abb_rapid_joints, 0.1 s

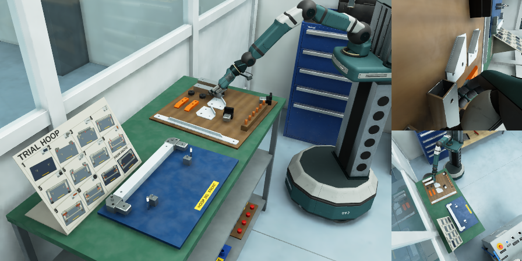R joints -8 61 76 -7 -67, 805 80 860, 54 -48 -69, 55 82 -14, 49, tips 15 15 124, 21 79 126, 4 79 126. Torso joints 647. Base. Camera 997 1807 1746, -4 -83 -55, -100 5 1
MoveAbsJ [-8.0,61.0,75.6,-7.3,-67.2], vmax, fine, tool0;
g_MoveTo 48.9;
Set_thumb [14.7,14.9,124.4];
Set_index [21.2,78.8,125.5];
Set_middle [4.1,78.7,125.5];
Set_torso [647.3];
Set_base [0.0,0.0,0.0];

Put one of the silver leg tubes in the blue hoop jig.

MoveAbsJ [-8.1,61.8,75.2,-7.7,-67.2], vmax, fine, tool0;
g_MoveTo 49.0;
Set_thumb [14.8,14.3,124.4];
Set_index [21.2,79.7,125.6];
Set_middle [4.1,79.0,125.5];
